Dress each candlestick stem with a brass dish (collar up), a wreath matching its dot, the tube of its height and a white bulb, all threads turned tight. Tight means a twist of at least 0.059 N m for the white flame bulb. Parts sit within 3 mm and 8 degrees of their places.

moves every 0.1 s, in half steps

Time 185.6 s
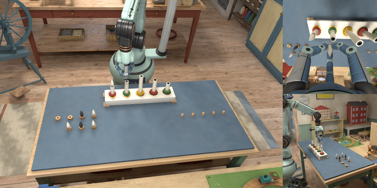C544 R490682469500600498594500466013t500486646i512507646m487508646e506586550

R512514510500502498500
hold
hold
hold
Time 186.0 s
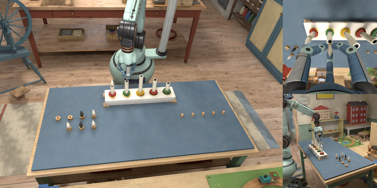C544 R493684471500600498594499465013t500486646i512507646m487508646e506586551

R500502500
R498506502
R498508504
R500508504
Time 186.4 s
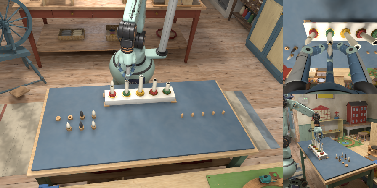C544 R493685471500600498594499465013t500486646i512507646m487508646e506586551

R500510502
R500510500
R500510500
R500510500
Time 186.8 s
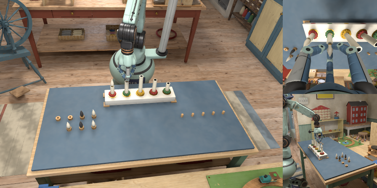C544 R493687472500600498594499465013t500486646i512507646m487508646e506586550

R500508500
R500508500
R500500500
hold
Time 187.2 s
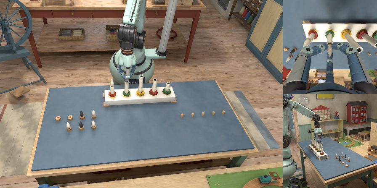C544 R493688472500600498594499465013t500486646i512506646m487507646e506586550

hold
hold
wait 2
R502500498502548500500
R502500498502596498500
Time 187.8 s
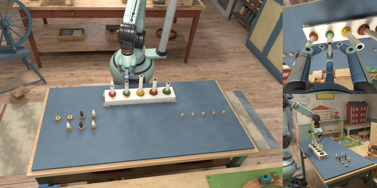C544 R493688472500600499582499443013t500486646i513506646m487507646e506586549

R502500498502614498500
R502500498502616500500
R502500498502614500500
R500500498500614498500
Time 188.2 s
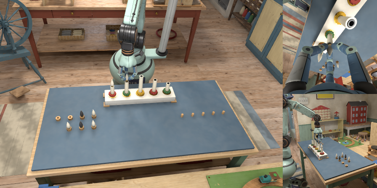C544 R493688471499600500520500402013t500486646i513506646m487507646e506586548

R500500500500614498500
R502500500500614500500
R502500498500612500500
R502500500500614498500
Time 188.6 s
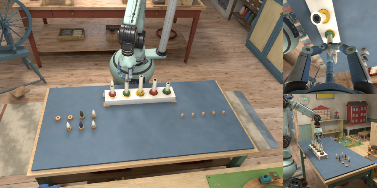C544 R493688471500600500430500429013t500486646i512506646m487507646e506586548

R500500500500614498500t500510495i490495495
R500500500500614500500
R502500500500614500500
R502500500500614500500
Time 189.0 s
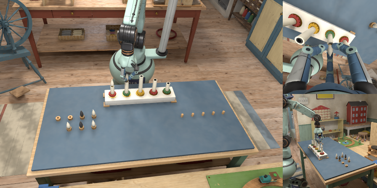C544 R493688471500600500400500507013t500487646i513507646m487508646e506586548

R500500498500614500500i489493494
R500500500500616500500
R500500500500614500500
R500500500500614500500
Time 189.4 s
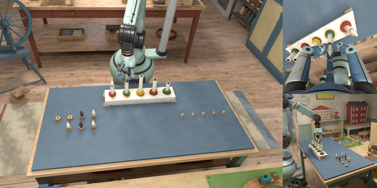C544 R493688471500600501441499581013t500487646i513506646m487508646e506586548

R502500500500614500500
R502500500500606500500t500507497i491495496m508494496
R502500500500564500500t500502499i497498499m502498499
R502500500500518500500t500499500i500501500m499500500
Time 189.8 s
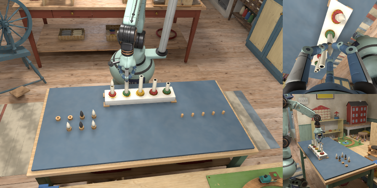C544 R493688471500600501498499600014t500486646i514506647m487508646e506586548

R502500500500492500500t500497500i502502500m497501500
R502502500500474500500t500497500i502502500m496502500
R500502500500438500500
R500500500500402500500i501501499m499500500
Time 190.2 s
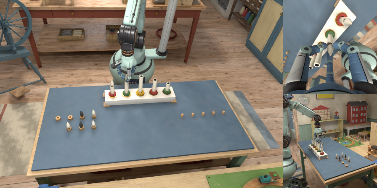C544 R493688471500600501473499596020t500483646i516508647m484510646e506586548

R500500500500388500500t500499500i501501499
R500500500500386500500t500498500
R500500500500384500500i501501500m500500501
R500500500500384500500
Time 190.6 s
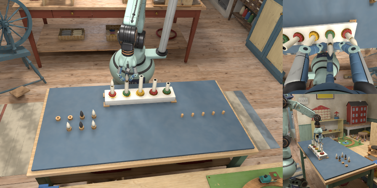C544 R493688471499600500405499532023t500481646i517509646m484510646e506586548

R500500500500384500500t500499500m499500500
R500500500500386500500
R500500500500386500500
R500500500500386500500
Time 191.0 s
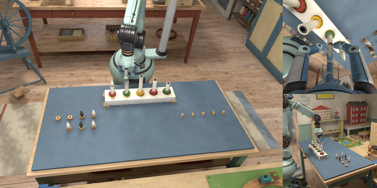C544 R493688471500600500415500448023t500480646i517509646m483510646e506586548

R500500500500386500500
R500500500500384500500
R498500500500384500500
R498500500500384500500
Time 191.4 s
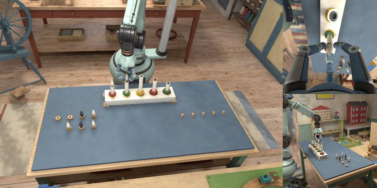C544 R493688471500600500474500403023t500480646i517509646m483510646e506586548

R500500500500384500500
R500500500500386502500
R500500500500386502500
R500500500500384500500
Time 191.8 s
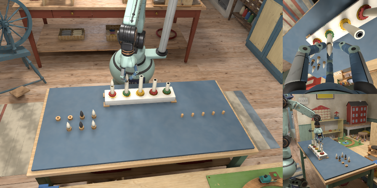C544 R493688471500600500567500425023t500480646i517509646m483510646e506586548

R500500500500386500500
R500500500500384502500
R500500500500384502500
R500500500500384500500
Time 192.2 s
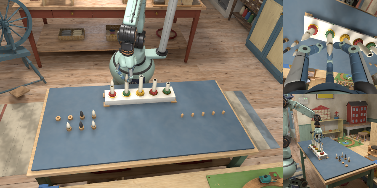C544 R493688471500600500600500492023t500480646i517509646m483510646e506586548

R500500500500384500500
R500500500500384500500
R500500500500384500500
R500500500500392502500t500505500i496498500m504498500
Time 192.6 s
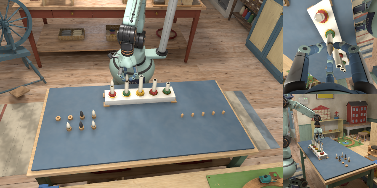C544 R493688471500600500561500579023t500480646i517509646m483510646e506586548

R500500500500424502500
R500500500500460500500t500505500
R500500500500484500500t500505500m504498500
Rt500500499i501500500m504498500
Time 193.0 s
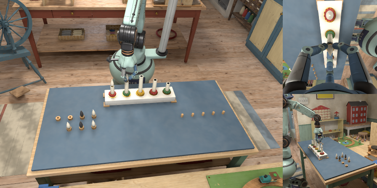C544 R493688471499600500537500593016t500485647i515509647m486508646e506586548

Rt500502499i497498499m502499499
Rt500505497i492495496m506497496
R500500500500508500500t500508497i490494495m508496495
R500500500500546498500t500507497
R500500502500588498500
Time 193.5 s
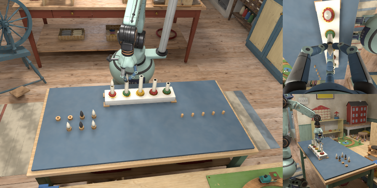C544 R493688471500600500550500586013t500486646i514508646m488507646e506586548

R500500502500608500500m507495496
R500500502500610500500t500508497i490495495m509495496
R502500500500608500500t500509496i489494494m510494495
R502500500500610500500i488494494m511494494
